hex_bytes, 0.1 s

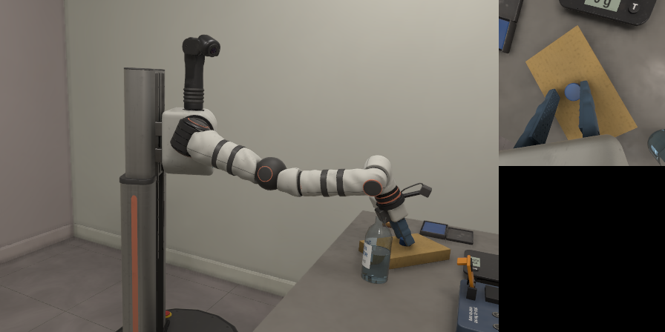R 429 398 1055, 50 86 6, 13 0 -99, 42. Camera 1197, 1 20 98, 100 -4 0

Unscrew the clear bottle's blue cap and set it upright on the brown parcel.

8148187D9800800800900
